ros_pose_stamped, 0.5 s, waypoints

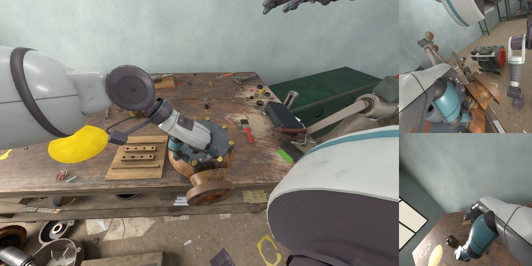R 546 -679 507, 31 87 -38, 94 -34 -2, 84, tips 21 6 153, 30 110 155, 6 110 155. L 377 -169 200, -3 -2 -100, 68 73 -3, 14, tips 24 -34 133, 26 -83 135, 9 -55 92. Base. Head -38 48. Camera 201 -49 557, 53 -42 -74, -62 -78 0
right_pose: {position: {x: 0.5459, y: -0.6792, z: 0.5074}, orientation: {x: -0.684, y: -0.472, z: -0.452, w: 0.325}}
right_gripper: {position: 0.0839}
right_thumb: {thumb_x: 0.0210, thumb_y: 0.0058, thumb_z: 0.1532}
right_index: {index_x: 0.0302, index_y: 0.1099, index_z: 0.1550}
right_middle: {middle_x: 0.0057, middle_y: 0.1102, middle_z: 0.1548}
left_pose: {position: {x: 0.3772, y: -0.1690, z: 0.1995}, orientation: {x: -0.366, y: -0.930, z: 0.015, w: 0.010}}
left_gripper: {position: 0.0142}
left_thumb: {thumb_x: 0.0240, thumb_y: -0.0340, thumb_z: 0.1333}
left_index: {index_x: 0.0256, index_y: -0.0826, index_z: 0.1351}
left_middle: {middle_x: 0.0088, middle_y: -0.0547, middle_z: 0.0925}
base: {forward: 0.0000, left: 0.0000, turn_left: 0.000}
head: {pan: -0.670, tilt: 0.837}

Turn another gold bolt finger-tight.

right_pose: {position: {x: 0.5466, y: -0.6792, z: 0.5071}, orientation: {x: -0.684, y: -0.472, z: -0.451, w: 0.325}}
right_gripper: {position: 0.0835}
right_thumb: {thumb_x: 0.0206, thumb_y: 0.0057, thumb_z: 0.1532}
right_index: {index_x: 0.0302, index_y: 0.1101, index_z: 0.1549}
right_middle: {middle_x: 0.0055, middle_y: 0.1109, middle_z: 0.1548}
left_pose: {position: {x: 0.3770, y: -0.1718, z: 0.1791}, orientation: {x: -0.380, y: -0.925, z: 0.015, w: 0.010}}
left_gripper: {position: 0.0146}
left_thumb: {thumb_x: 0.0239, thumb_y: -0.0341, thumb_z: 0.1333}
left_index: {index_x: 0.0256, index_y: -0.0824, index_z: 0.1355}
left_middle: {middle_x: 0.0088, middle_y: -0.0544, middle_z: 0.0923}
base: {forward: 0.0001, left: 0.0000, turn_left: 0.000}
